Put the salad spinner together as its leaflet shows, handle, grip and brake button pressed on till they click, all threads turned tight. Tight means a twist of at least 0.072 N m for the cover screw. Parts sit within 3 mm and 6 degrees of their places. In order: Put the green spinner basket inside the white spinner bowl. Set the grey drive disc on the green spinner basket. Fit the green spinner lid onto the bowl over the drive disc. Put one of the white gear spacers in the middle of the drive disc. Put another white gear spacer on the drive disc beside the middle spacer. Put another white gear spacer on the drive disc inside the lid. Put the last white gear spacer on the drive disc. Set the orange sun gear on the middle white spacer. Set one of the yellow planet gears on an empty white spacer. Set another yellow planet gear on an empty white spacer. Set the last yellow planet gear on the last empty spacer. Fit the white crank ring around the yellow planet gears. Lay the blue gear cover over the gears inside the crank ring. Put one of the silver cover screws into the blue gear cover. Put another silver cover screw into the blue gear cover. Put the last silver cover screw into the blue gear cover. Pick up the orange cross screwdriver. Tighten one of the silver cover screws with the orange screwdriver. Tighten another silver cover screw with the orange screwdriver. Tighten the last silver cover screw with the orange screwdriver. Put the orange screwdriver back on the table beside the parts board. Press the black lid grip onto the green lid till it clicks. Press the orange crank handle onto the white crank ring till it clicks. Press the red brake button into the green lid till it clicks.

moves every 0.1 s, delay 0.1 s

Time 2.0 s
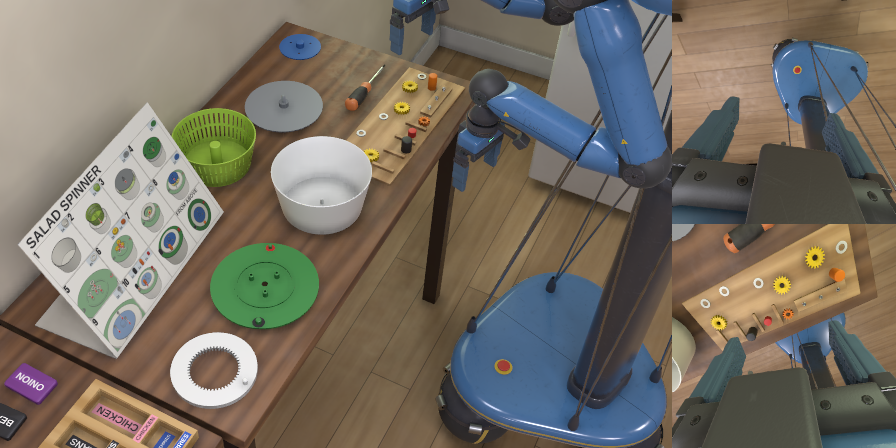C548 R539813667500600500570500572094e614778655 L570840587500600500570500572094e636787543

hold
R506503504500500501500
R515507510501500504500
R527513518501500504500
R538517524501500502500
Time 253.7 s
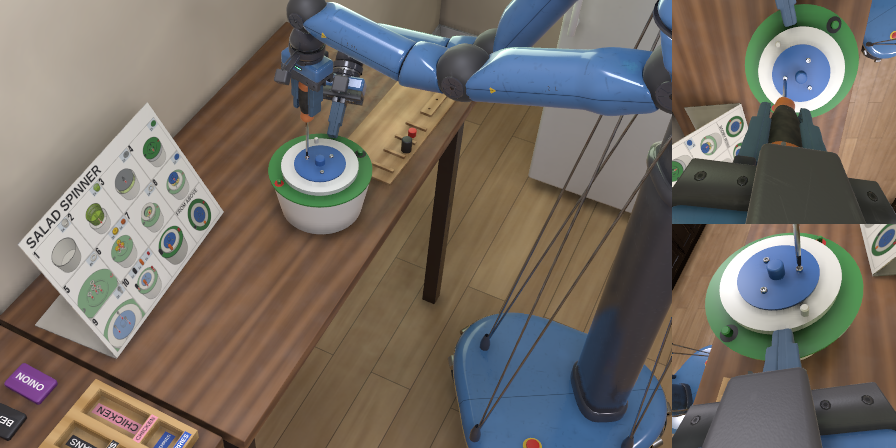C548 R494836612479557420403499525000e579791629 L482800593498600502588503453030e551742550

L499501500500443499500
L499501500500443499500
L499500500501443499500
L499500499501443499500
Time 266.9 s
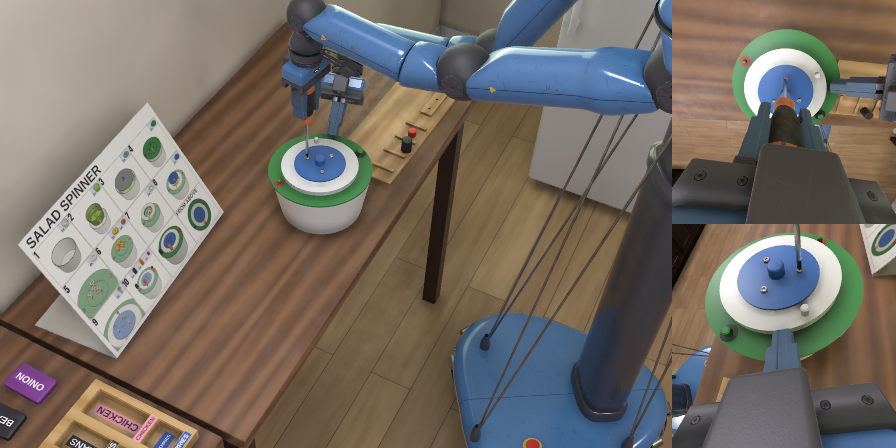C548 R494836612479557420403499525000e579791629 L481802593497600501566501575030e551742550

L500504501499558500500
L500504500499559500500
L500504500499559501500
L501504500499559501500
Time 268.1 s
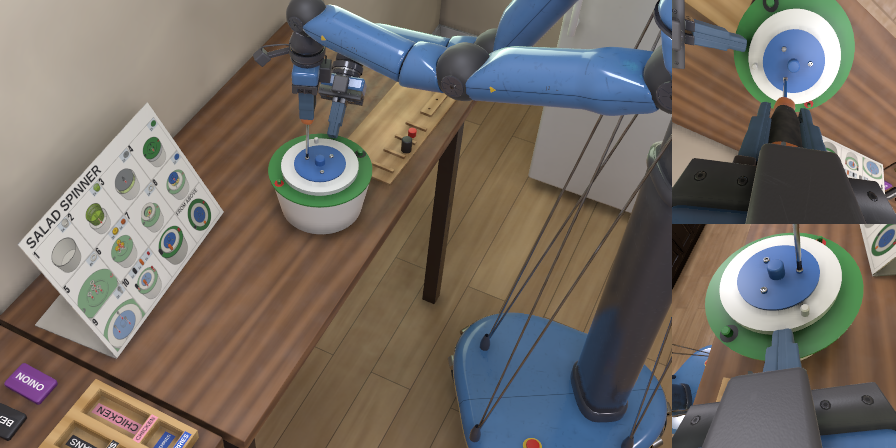C548 R494836612479557420403499525000e579791629 L482802593499600502476501403030e550742550

L499504500500503500500
hold
hold
L499500500500498500500
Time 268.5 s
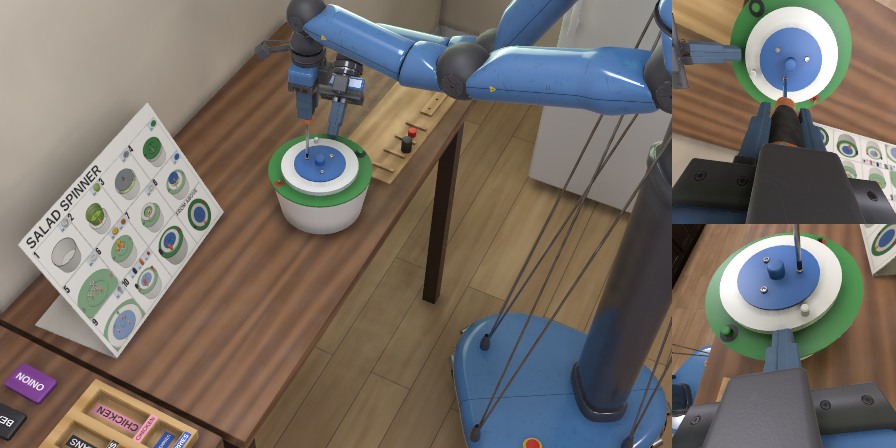C548 R494836612479557420403499525000e579791629 L482802593499600502472501404030e550742550

L499496500500491500500
L499495501500472499500
L498498501500454499500
L498500501501446499500
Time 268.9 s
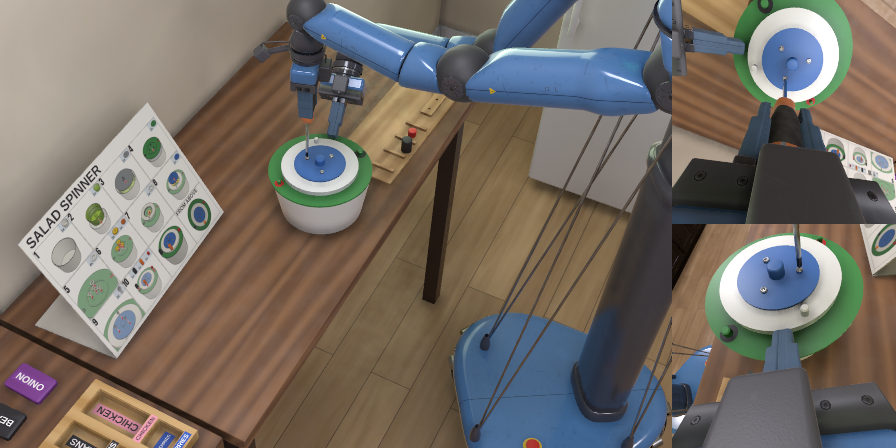C548 R494836612479557420403499525000e579791629 L482800593499600502501502400030e550742550

L498500501501443499500
L498500500501443499500
L498500500501443500500
L499501500501443499500
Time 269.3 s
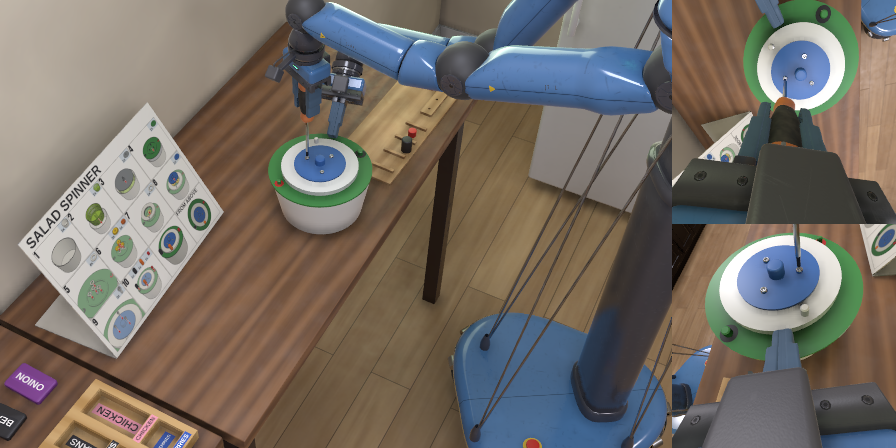C548 R494836612479557420403499525000e579791629 L482800593498600502576503436030e551743550

L499500500501444499500
L498500500500443499500
L498500500501443499500
L499500500501443499500
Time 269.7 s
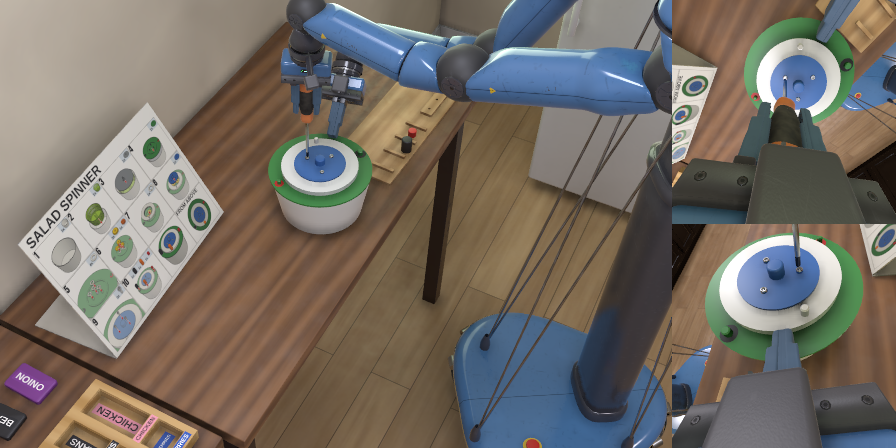C548 R494836612479557420403499525000e579791629 L481800593498600501599502516030e551742550

L499501499501443499500
L499500499501443499500
L499500499501443499500
L500500499501443499500
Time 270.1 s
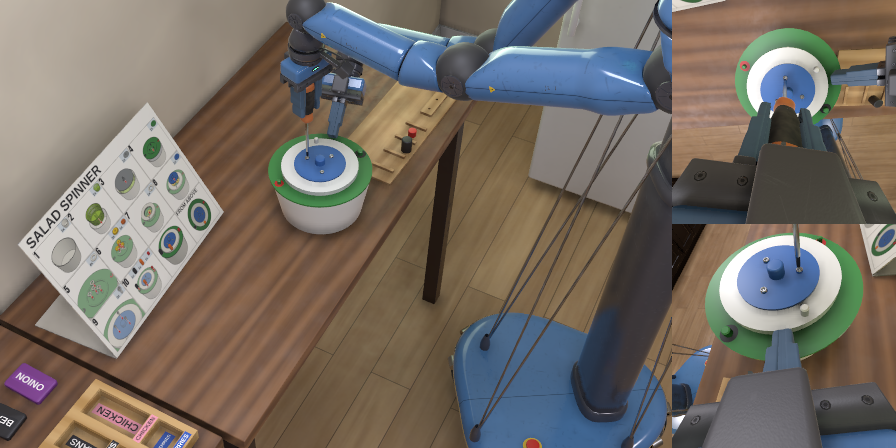C548 R494836612479557420403499525000e579791629 L482801592498600501552500586030e550742550

L500500500501443499500
L500501500500444499500
L500500500500444499500
L500500500501443500500
